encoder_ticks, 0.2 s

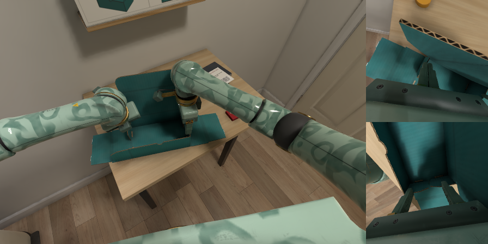R joints 50 16 -56 86 90 -126 4, 469 -87 77, 0 1 -100, 100 4 0, 71. L joints 66 30 -87 99 66 -91 120, 503 118 77, 42 2 -91, 28 -95 11, 0. Torso joints 390. Base. Head -10 55. Camera 114 -13 596, 56 -10 -82, -18 -98 0
2621,2226,1412,3024,3073,615,2099,71,2801,2391,1053,3179,2804,1014,3410,0,390,0,0,2048,1929,2677

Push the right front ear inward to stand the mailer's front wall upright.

2596,2232,1413,3038,3013,653,2077,70,2805,2389,1056,3179,2817,1005,3411,5,389,0,0,2048,1928,2677
